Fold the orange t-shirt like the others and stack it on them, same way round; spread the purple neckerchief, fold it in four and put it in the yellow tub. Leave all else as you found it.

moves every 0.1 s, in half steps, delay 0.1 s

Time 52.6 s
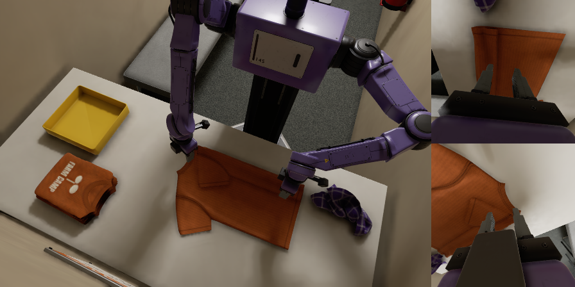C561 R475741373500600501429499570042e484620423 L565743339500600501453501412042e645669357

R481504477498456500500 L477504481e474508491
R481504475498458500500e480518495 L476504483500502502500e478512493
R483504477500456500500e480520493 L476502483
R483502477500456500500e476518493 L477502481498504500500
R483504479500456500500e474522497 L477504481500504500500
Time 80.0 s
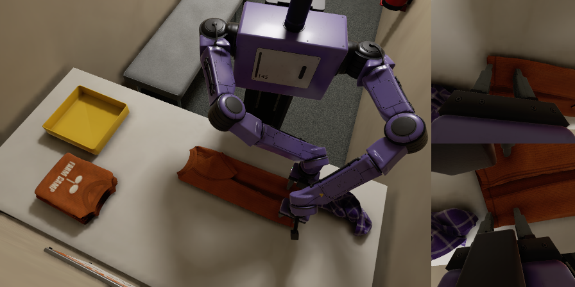C561 R581764348495599487408501540045e510675375 L571766322503600507408500539045e630662351

R502506500 L500506500
R500504500 L500506500
L500506502
R498502500 L500508502
L500508502
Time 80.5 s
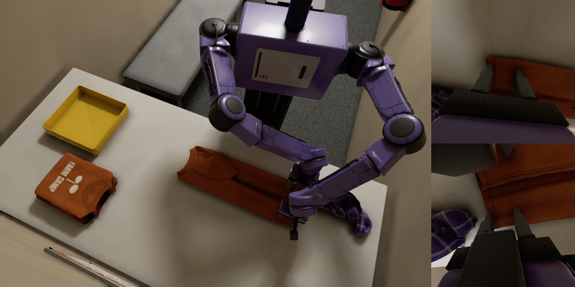C561 R581765348495599487408501540045e510675375 L571767322503600507408500539045e629663351

R500504500 L500508500
R500504500 L500506500
R500506500
R498506498500500500490 L500506502500500500490
R496506500500500500490 L496506502500500500490
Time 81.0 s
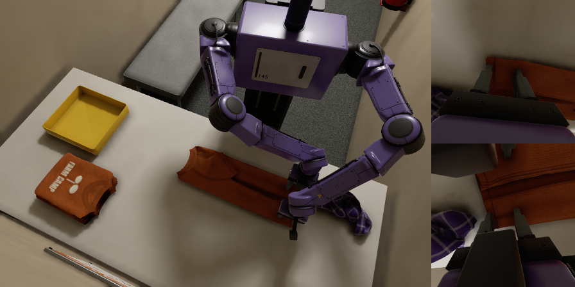C561 R581766348495599487408501540045e511676375 L571768322503600507408500539045e629664351

R494506502500500500490 L494506504500500500490
R492506502500500500495 L492506504
R490506502500500500490 L492506504500500500495
R490506502 L492506504
R488506504500500500490 L490506506502500500490
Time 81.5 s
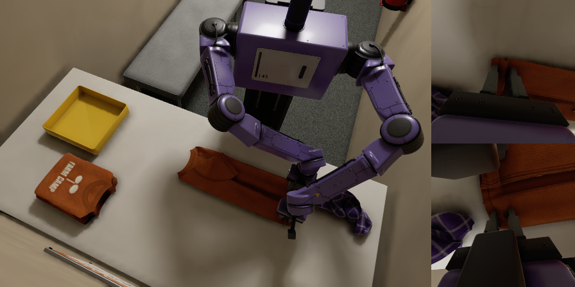C561 R580767349495599487408501539024e509676375 L569768323503600506408500540024e627664351

R484504506500500502490 L486506508502500500490
R484504506502500502493 L484506508502500500492
R488506502502500500493 L490506506502500500492
hold
R498506500500500500500
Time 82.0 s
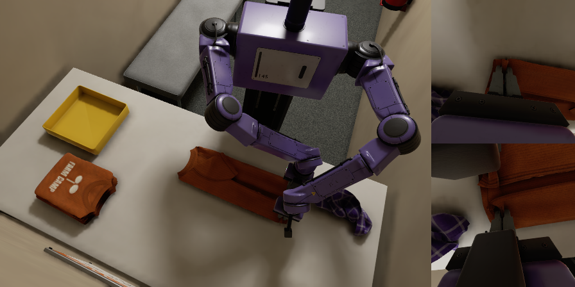C561 R577767350495599487408501540007e507675375 L567768324503600506408500540008e626664351

R498506500
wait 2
R498498500 L498500500500500500500
R498490500 L498490500
R498478500498498498500 L498480500498500498500
R496468502498500496495 L498468502498498496500
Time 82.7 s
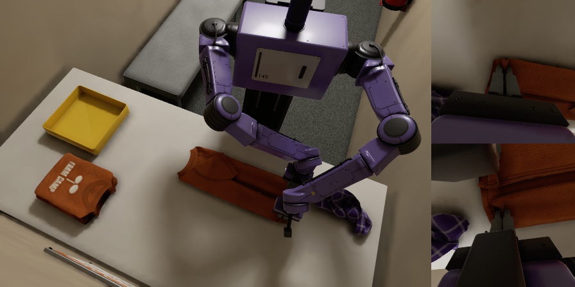C561 R577766350495599487408501540006e506673375 L567767324503600506408500540008e626662351

R494460504498500496500 L494460504498500494500
R492456504498500496500 L492456504498500494500
R490452506496500494500e468468497 L488452506498500492500
R484448506496500492500e458470499 L484450508498500492500e488476502
R480448509498500492500e454468501 L478446509496500492500e480464505
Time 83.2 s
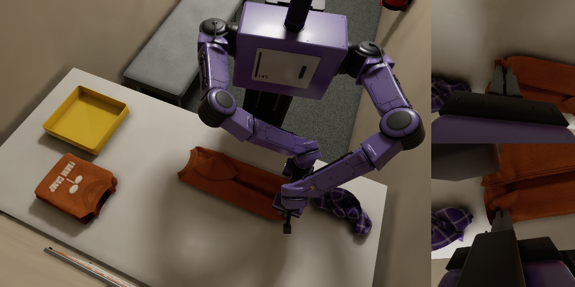C561 R575756351499599485408505539003e500666374 L565757325508600504408506539008e623655351

R476446511498500492500e450462505 L474446511496500492500
R470446513496500492500e450466506 L470442513496500492500
R466444515496500492500 L466444515496500492500
R459446517496500492500 L459446517496500492500
R457450519498500492500 L455450519496500492500
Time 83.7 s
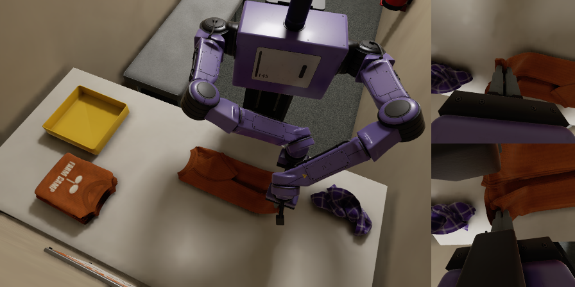C561 R568743353506598482409513539003e487657376 L558744328514599501409513539008e616646353

R453454519498500492500e433474522 L451454521498500492500
R453458521498500492500e435482524 L451458521498500492500
R451462521496500494500e433482528 L451462521498500492500
R451466521496500494500e437484530 L451466521496500492500
R451472521498500494500 L451470521496500492500
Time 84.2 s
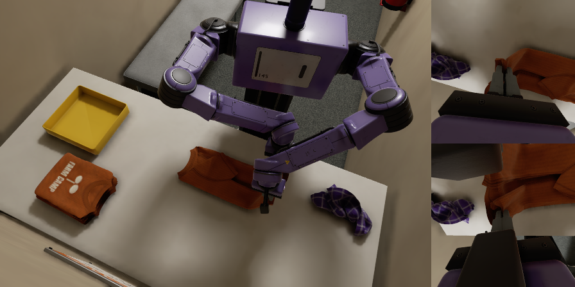C561 R557733358513597479410520538003e471652383 L547734332521598499410520539008e605641357

R453476521498500494500 L451476521496500492500
R455480519498500494500 L455480521498500494500
R459484517498500496500 L457484519498500496500
R466488515498500496500 L464486515498500496500
R470490513498500496500e461506529 L470490513498500496500
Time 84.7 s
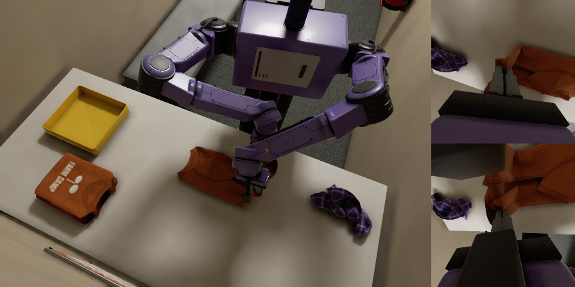C561 R548728362517596477411525538003e460650389 L537729337526597497411525538008e596640360

R474492511e467508525 L476492511498500496500
R480494507500500498500 L480494509
R488498506 L486496506
hold
L500500500
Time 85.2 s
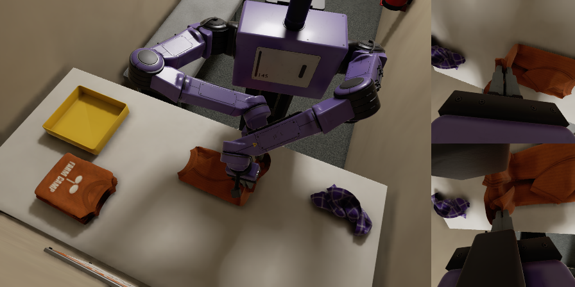C561 R542726365519595477411527538003e453650395 L531727339528596496412527538008e590641363

hold
hold
hold
hold
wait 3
R502498500 L502500500 B500500499
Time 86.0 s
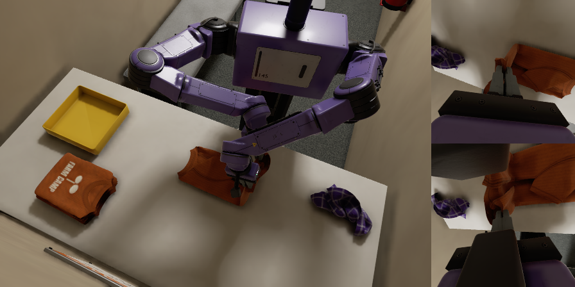C561 R542726365519595477411527538003e453650395 L531727339528596496412527538008e590641363

B500500498
L504500498 B500500496
R504500498 L504500498 B500500494
R504500498500498498500 L506500498500498498500 B500500492
R506500498 L508500498 B500500491
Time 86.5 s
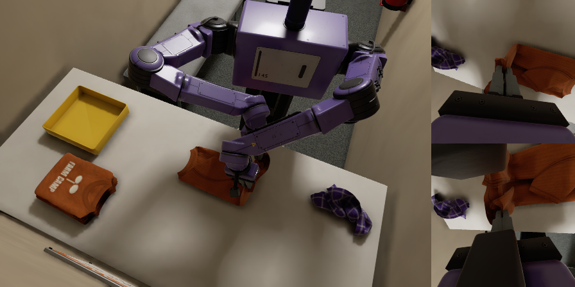C561 R541726365519595477412527539003e452650396 L530727339528596496412527539008e589641362

R508500498500496500500 L512500498500496500500 B500500490
R512500498 L516500496500496500500 B500500488
R516500496500496500500 L518500495500494500500 B500500487
R516500496498494500500 L520500493500494500500e518498493 B500500486
R518500497500494500500 L522500493500494500500e522498491 B500500485
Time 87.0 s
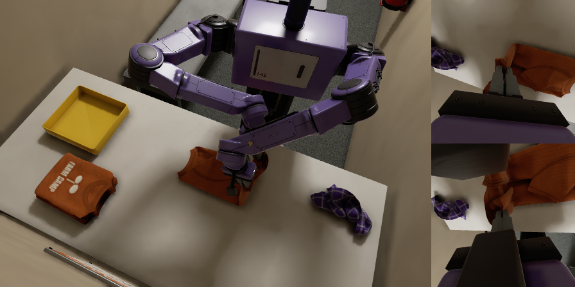C561 R540726365519595476412527540003e452650399 L529727340528596495412528539008e587640361

R518500495500494500500 L526500493500494500500 B500500483
R520500495500494500500 L528498493500494500500 B501500482
R524500495500492498500 L530498491500494500500 B501500481
R526500493500492498500 L530498489500492500500 B500500480
R526500493500492500500 L532500489500492500500 B500500479
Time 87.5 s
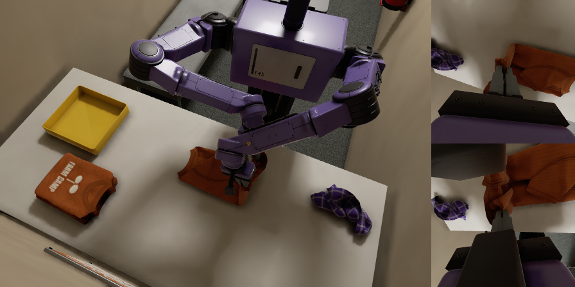C561 R539727365519595476413527541003e452650403 L528727340528596495413527541008e587638357

R526498495498490500500e519506483 L534500491500490498500 B500500479
R528498493498490500500e521510481 L538500489500490498500 B500500478
R530500491500490500500 L540500489500490500500 B500500477
R532500491500490500500 L540500487500490500500 B500500477
R532500491500490498500 L540500487500490500500 B500500476
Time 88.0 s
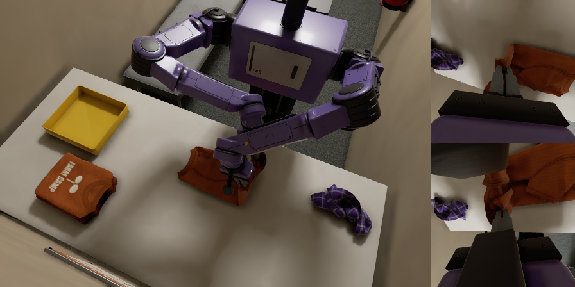C561 R538726366518595476413527541003e453651408 L527727341528596495413528541008e585635353

R532500493500490498500 L542500487500490500500 B500500476
R532500493500490500500 L542498487500490500500 B501500475
R534500491500488500500e523508479 L542498487500488500500 B501500475
R534498489500488500500e523510479 L544500485500488498500 B500500475
R534498491500488500500e523510479 L544500485500488498500 B500500475
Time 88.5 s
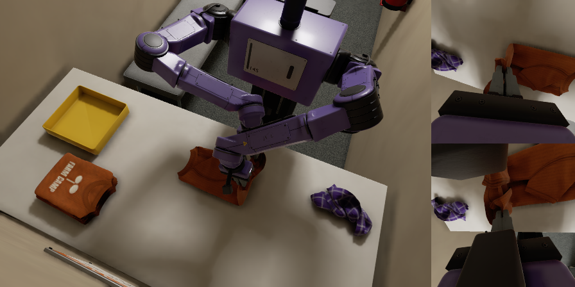C561 R538727366518595476413527541003e455653414 L526727341528596495413528541008e583632349

R534498491500490500500 L544498487500490500500 B500500476
R536500493500490500500 L544500487500488500500e540494487 B500500476
R534500491498488498500 L546500487500488500500 B500500476
R534500491498488498500 L544500485500488498500 B500500476
R532500489500488500500 L542500485500490498500 B500500477
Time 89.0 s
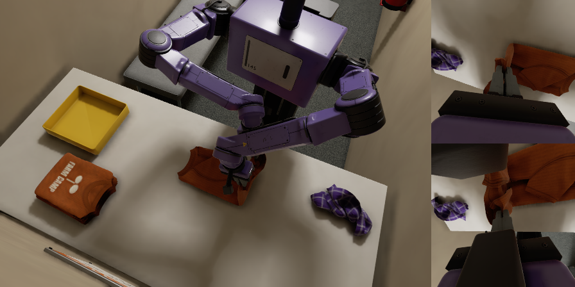C561 R538726366519595475413528541003e457654419 L527727341528596495413528541008e583630345

R532500491500490500500 L542500487500490500500 B501500478
R532500491500490500500e521510481 L542498487500490500500 B501500478
R534500493500490500500 L542500487500490500500 B500500479
R530500493500490500500 L538500489500490498500 B500500480
R530498493498490500500 L538498489500490500500 B500500481
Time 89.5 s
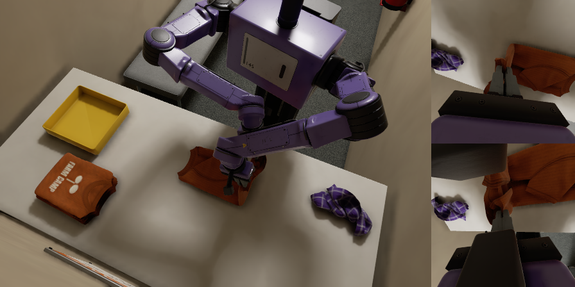C561 R539727366518595476413527541003e459655422 L527727340528596495413528541008e582628342

R528498493500490500500 L536498489500490500500 B500500482
R528500493500492500500 L534500489500490500500 B500500484
R526500493500492500500 L534500489500492500500 B500500485
R524500493500492498500e514514486 L532500491500492498500 B500500485
R522500495500492498500 L528500493500494498500 B500500487
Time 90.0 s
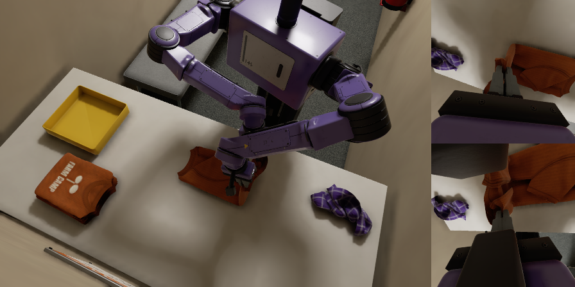C561 R540726365518595476412527540003e462655424 L528727340528596495413527540008e582627340

R520500497500494500500 L524500493500494500500 B500500489
R518500497498494500500 L524500493500494500500e526502493 B500500490
R518498495498494500500 L524500493500494500500 B500500491
R516498494500496500500 L520500495500494500500 B500500492
R512498496500496500500 L516500496 B501500494
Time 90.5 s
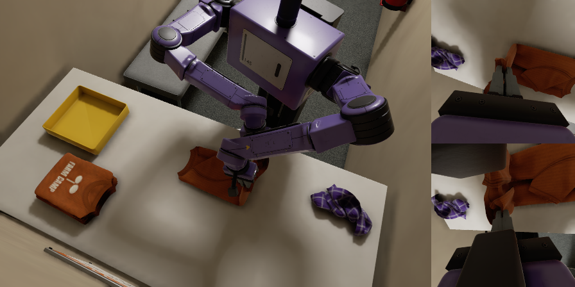C561 R541726365519595476412527539003e464657426 L530727340528596496412528539008e583627337

R510500498500496500500 L512498496500496500500 B501500496
R508500498 L512498496
R508500498500498500500 L510500498 B500500499
R506500498500498500500 L508500498500498500500
R504500500 L506500500
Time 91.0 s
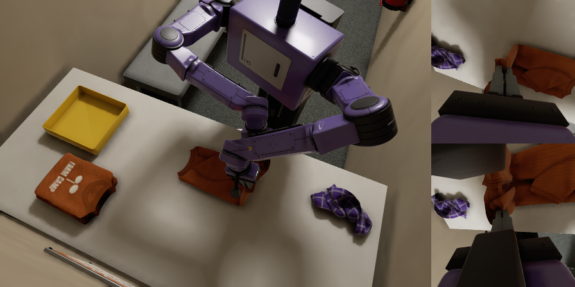C561 R542726364519595476411527538003e465657426 L531727339528596496412527538008e584626337

R502500500
L500500500
hold
hold
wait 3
R492496506500502498500 L490494506500502498500
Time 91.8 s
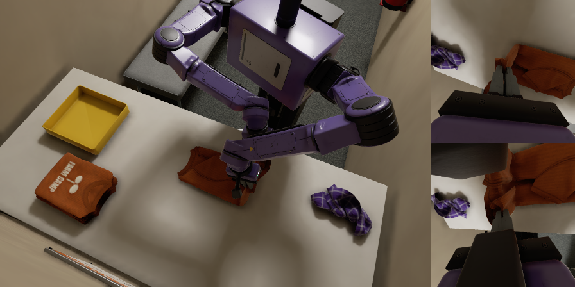C561 R542726364519595477411527537003e465657426 L532727339528596496411527537008e585626337

R482492509498502496500 L482490511498502498500
R474492513498502496500 L474490513498502496500
R472494513498500496500 L472494513
R468496513498500496500 L468496515498500496500
R468498515498500496500e465510531 L466498515498500496500
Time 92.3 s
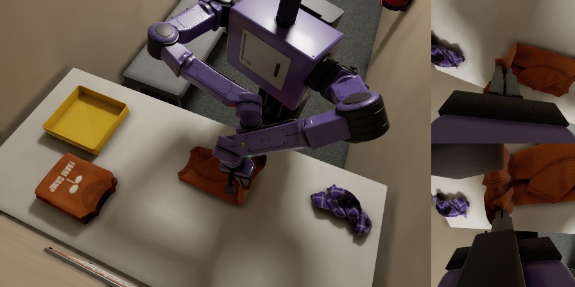C561 R538725367522594475412530538003e461657429 L527726341530595495412530538008e580625338

R463498517498500494500e461516537 L461498517498500496500
R457498519498500494500 L457498519498500496500
R453502521498500494500 L453500521498500496500
R451504523498500494500 L449504522496500496500
R449508522498500492500e458524555 L447508522496500494500
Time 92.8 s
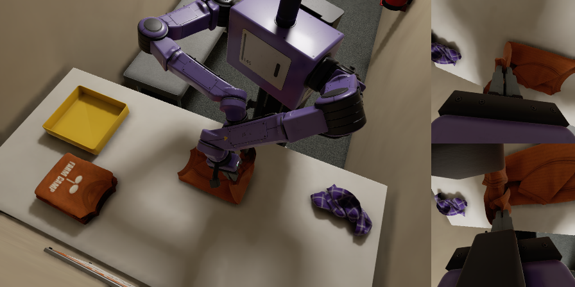C561 R528725371526593473414535537003e452659438 L517725345534594493414534537008e569626342

R447510522496500492500 L445510524498500494500
R443516524496500490500 L445516524498500494500
R443520524496500490500 L443520526498500494500
R445524524496500490500 L443524524496500494500
R447528522496500492500e474536565 L445528524496500494500
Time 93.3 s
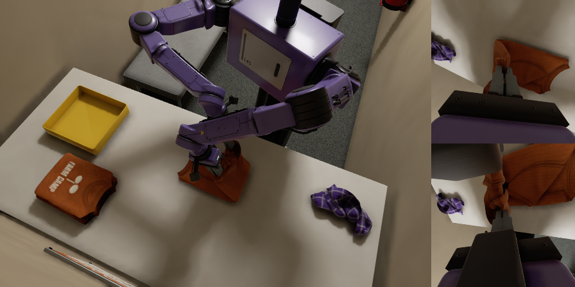C561 R514729377533589470417543536003e441666456 L503730352539592491416540536008e551633350

R447534522496500492500 L447534522496500494500
R449538522496500490500 L449538522496500494500
R453540521496500490500 L453540521496500494500
R457544519496500490500 L457544519496500494500
R461548517496500490500 L461546517498500494500
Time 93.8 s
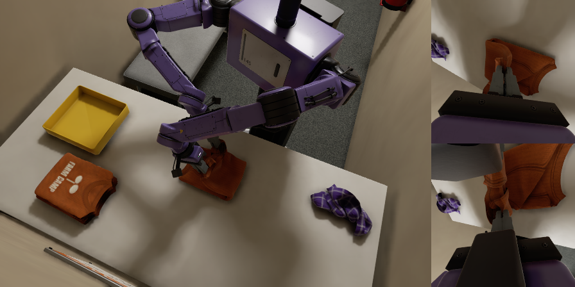C561 R503738382540586467421550534003e437674470 L491738357545589488418546535008e538645358

R466550515496500490500 L466548515498500494500
R470550511494502490500e501538540 L470550513498500494500
R476548509494502490500e503536534 L476550511496502496500
R480546509496500492500e505534526 L480548509496502496500e481570519
R486544508496500492500 L484546506496500496500e488570516
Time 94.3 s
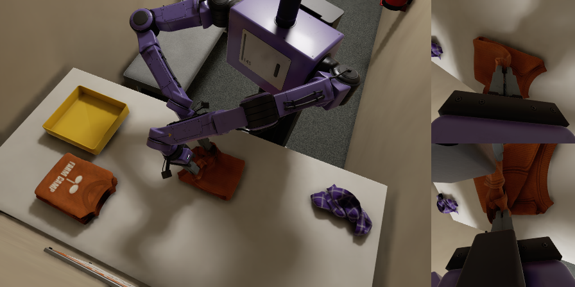C561 R496749385547581464425558533003e438682479 L484750360549586486421550535008e530661366

R490544506496500492500 L490544504498500496500e492568516
R492540502496500492500 L492540502498500496500e495560518
R494536502498500494500 L494536502e496554516
R496530502498500496500 L496532502498500498500e495548518
R500526502498500496500 L500526500498500498500
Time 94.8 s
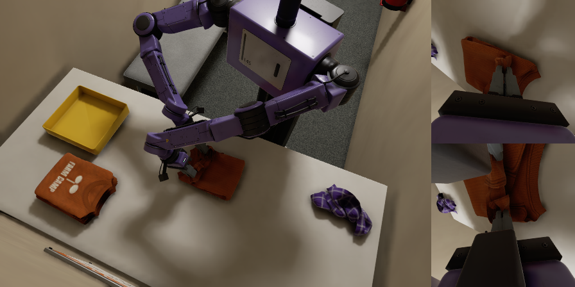C561 R494759386551577463428563531003e439688481 L482759361552584486422553534008e529675370

R500520500498500496500 L500520502
R500512500 L500512502
hold
hold
L500500498
hold
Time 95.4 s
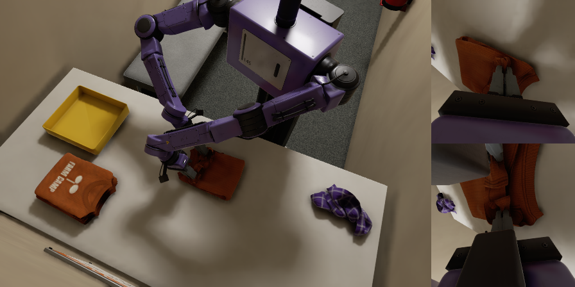C561 R494761386553576462430564531003e440689481 L482762361552584485423554533008e529678371

hold
hold
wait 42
R502500498500500500519 L500500500500500498514
R500500498500500500523 L500500500500500498518
R498500500500500502500 L498500502502500502500
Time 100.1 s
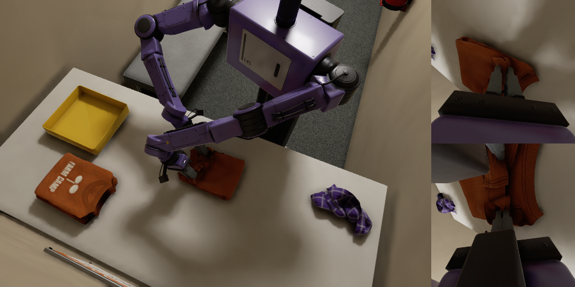C561 R494761386553576462430564531003e440689481 L482762361552584485423554533022e529679372

R494500502502500508500 L494500502504500508500
R484500508508500516500 L486500506506500516500
R474500511511500524500 L478498509509500524500
R468498515513500530500 L472498513513500530500
R466496515513500532500 L468496513515500532500
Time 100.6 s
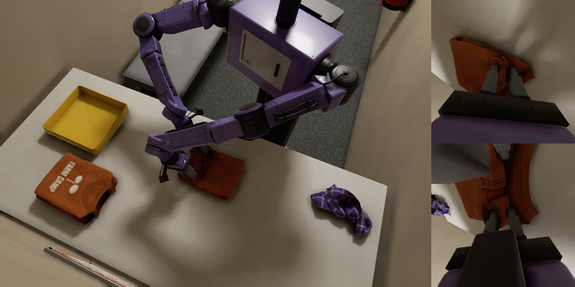C561 R490761387544583466423554533026e438685479 L479762362543590489418544536026e530672366

R466494515515500534500 L468494513515500532500
R468490513515500534500 L470488513513500530500
R474476509515500534500e497466472 L476476509511500528500
R482462507515500534494e499462466 L484462508511500526495
R498448502515500534500e501456454 L498448502511500524500
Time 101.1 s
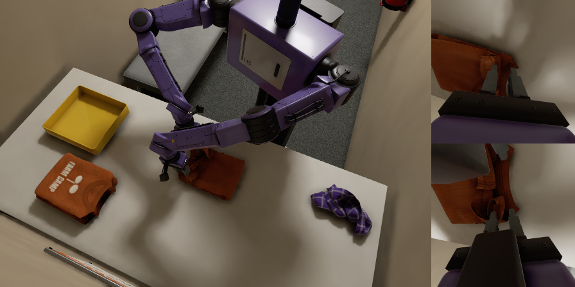C561 R483758390519595476412527538023e437676473 L472759365520598499410519539026e535663357

R512440494513500532495 L512438496509500522490
R534440485513500526500 L530440485507500518500e562438442
R549448479511500522500 L545446481508500514500e568446442
R561462474508500514500 L559460476506500508500
R565474472504500508500e532478425 L563472474
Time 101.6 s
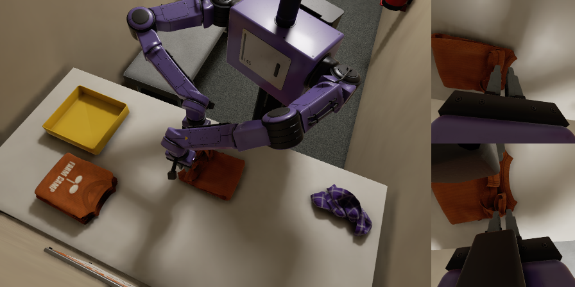C561 R487746388499599485408505540015e440667460 L476747363505600505408502540014e546651346

R557486476e526492445 L557484476
R545494483e523498457 L543492481
R524500491500500500500e515500474 L524498489
hold
hold
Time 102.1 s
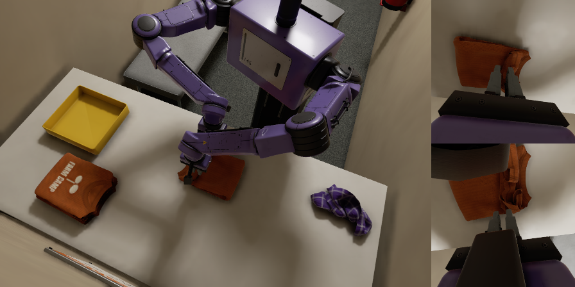C561 R499743383495599487408500540015e446664447 L488743358503600506408500540014e556645339

hold
L500500502
hold
hold
R518510489 L522512493498500502500
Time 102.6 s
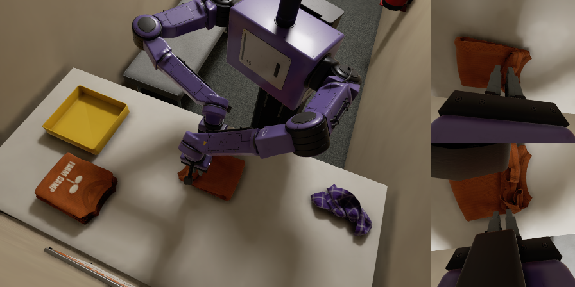C561 R499743383495599487408500540015e446664447 L488743358503600506408501540014e556645339

R539522477 L545526483498500504500
R551538474500498502500e533526451 L555542480e526496485
R547548477e531536457 L551552480e523516481
R534558485e527540469 L534558485498500500500e510528484
R520560493e519540481 L520562493
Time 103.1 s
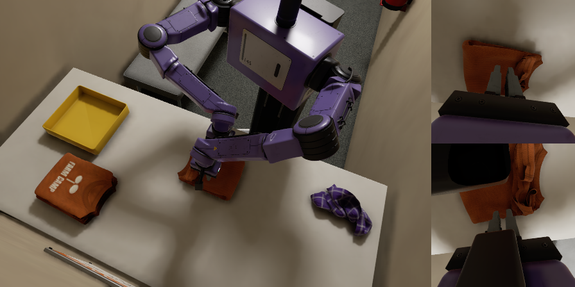C561 R507749379494599488408499539015e451668439 L496750355502600505408499540014e561645336

R504554498 L504554498
R492542504 L492542504
R478528509 L478528509
R468518515 L468518515
R461510517 L461512517
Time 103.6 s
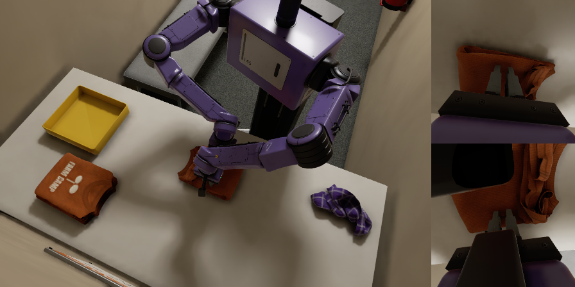C561 R508761379494599487408500540015e453675437 L497761354502600505408500540014e558652336

R459508517e477504531 L459508519
R459506517e477504533 L461504517
R461506517e479500531 L461504517
R461504517e481496529 L461504517
R461504517e481498531 L461504517
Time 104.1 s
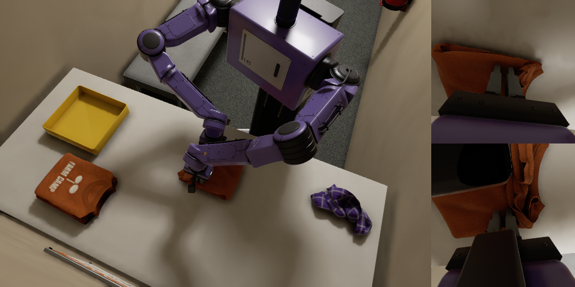C561 R499763383494599487408500539015e448675445 L488763358502600505408500540014e551656340

R461504517e481500533 L461504517
R461506517e483500532 L461506517
R461506517e483500534 L459504517
R461504517 L459504517
R461502517 L460502515
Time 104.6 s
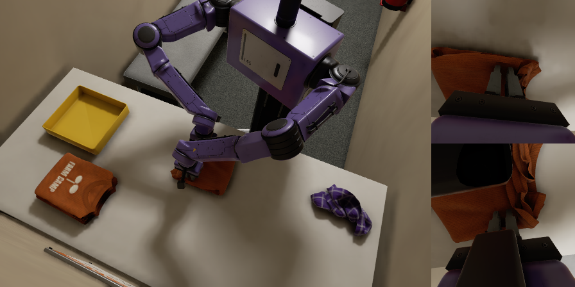C561 R489764387494599487408500539015e443675454 L478765363502600505408500540014e543662346

R461502517 L463502517
R461500517 L463500517
R466496515 L466496515
R470484511 L470486513
R478470509e491486524 L478470509
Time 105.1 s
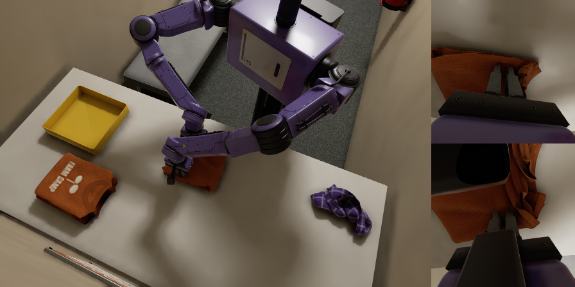C561 R480764391494599487408500539015e440673461 L469765367502600505408500540014e538665352

R492452504e494476516 L492450504
R508436496e496472508 L508436496
R530428487 L530428487
R549426479 L549428479e549436459
R565434474 L563432472e561438454
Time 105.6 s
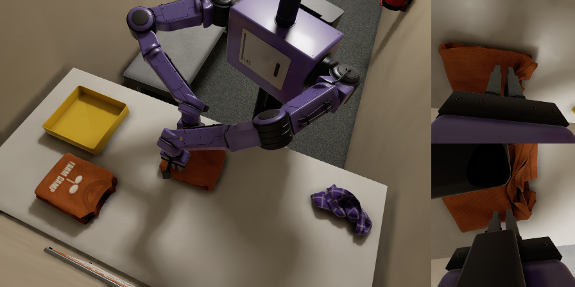C561 R480753391494599487408500539015e439668463 L469753367502600504408500540014e540657350

R571444470 L571442470
R567460472 L569458472
R559472476 L561474476
R536486485 L538488485
L516496492
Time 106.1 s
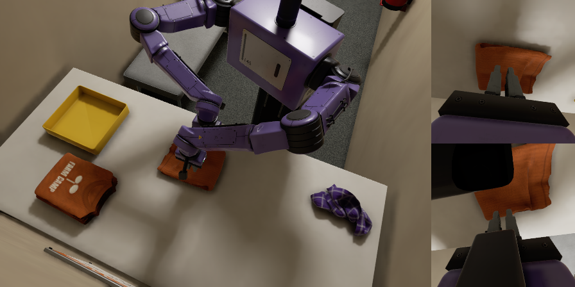C561 R495741384494599487408499539015e444660450 L484741360501600504408499540014e554645341

hold
hold
hold
R508500500502504498540 L514496490500492500536
R514498500502506498540 L527492481500484500500
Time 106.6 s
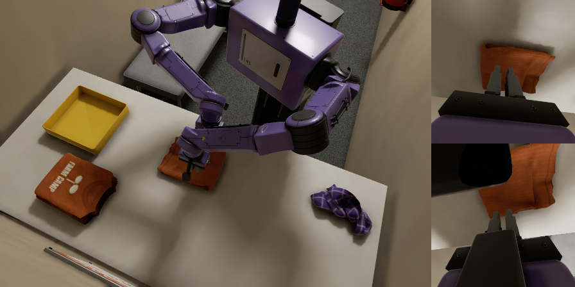C561 R497740384494599487408500540016e445659448 L486741359502600505408500540014e556643340

R518498501502508498531e508502486 L537488471500476500500
R520498501502508498500e508502486 L541486469500474500500
R524500503502510498500e508498486 L545484467498472500500
R526500503504510498500e511498482 L549484465498470498500
R528500503504512498500 L553482462498468498500
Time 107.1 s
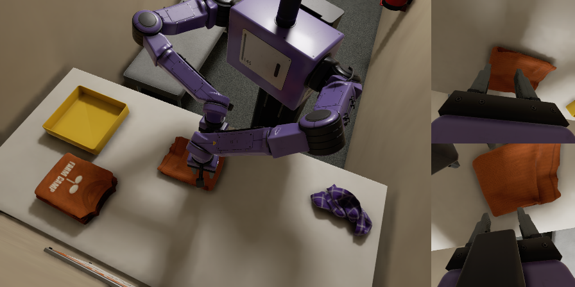C561 R501740384495599489411500546060e447659445 L495738352501600504402500521050e566638337

R526498501504512498500 L555482460498466498500e554476488
R528500503504512498500 L557484458498464498500
R530498503504512496500 L559482458498464498500
R532498503504512496500 L559480456498464500500
R532498503504514496500 L561480456498464500500
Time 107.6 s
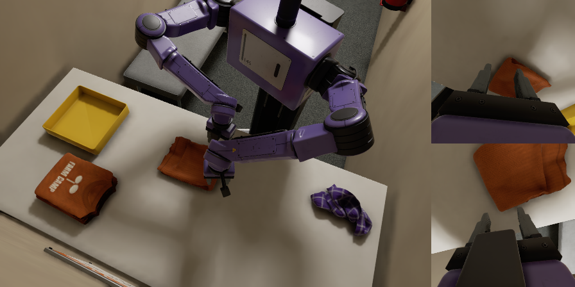C561 R508740384496600493416500554060e451658440 L508734343500600503400501492050e580632334

R530498503502514498500 L561480456498462498500
R530500503504514498500 L559482456498462498500e560486500
R530500503504512498500 L557482458498464498500
R528500501504512496500 L557482460500466498500
R528498503502510496500e514504484 L555482460500466498500
